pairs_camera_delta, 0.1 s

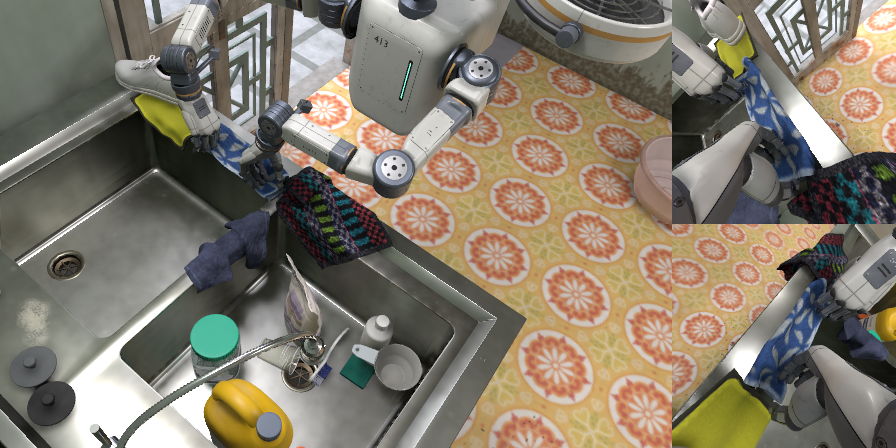R -341 -223 1330, -41 34 85, 68 73 4, 35, tips 15 21 124, 21 71 125, 4 73 125, -12 73 122, -28 74 109. L -154 -104 1270, 19 76 62, 76 29 -58, 36, tips 15 -21 124, 21 -71 125, 4 -72 125, -13 -73 122, -27 -74 109. Camera 1232, 12 -59 -80

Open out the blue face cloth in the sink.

R: position x=-3 y=-5 z=-2 rotation rx=+1.5 ry=-1.2 rz=+1.1 grip=-1 thumb thumb_x=+0 thumb_y=+0 thumb_z=+0 index index_x=+0 index_y=-2 index_z=+0 middle middle_x=+1 middle_y=-1 middle_z=+0 ring ring_x=+0 ring_y=-1 ring_z=+0 little little_x=+0 little_y=+0 little_z=+0 | L: position x=+4 y=+1 z=-4 rotation rx=-1.5 ry=+1.2 rz=-1.1 grip=-1 thumb thumb_x=+0 thumb_y=+1 thumb_z=+0 index index_x=+0 index_y=+0 index_z=+0 middle middle_x=+0 middle_y=+1 middle_z=+0 ring ring_x=+0 ring_y=+0 ring_z=+0 little little_x=+0 little_y=+0 little_z=+0
